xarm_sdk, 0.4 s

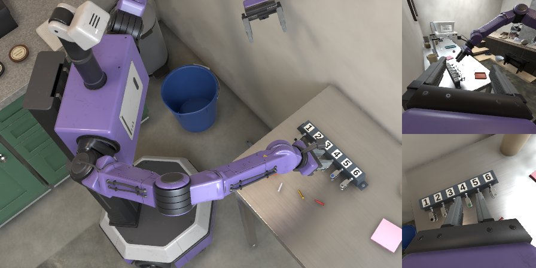R 703 -82 967, 57 35 -75, 53 -85 1, 30. L 518 250 1147, 28 -96 -7, -95 -27 -17, 94. Camera 652 -821 2558, -18 44 -88, 98 12 -14
right.set_servo_cartesian([702.8, -82.3, 967.3, 179.2, -41.7, 32.9])
right.set_gripper_position(269)
left.set_servo_cartesian([518.3, 249.8, 1147.4, -111.9, -79.1, -142.1])
left.set_gripper_position(850)

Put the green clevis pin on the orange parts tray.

right.set_servo_cartesian([709.9, -71.9, 935.3, 179.8, -39.3, 33.2])
left.set_servo_cartesian([517.6, 249.9, 1147.7, -111.5, -79.1, -142.6])
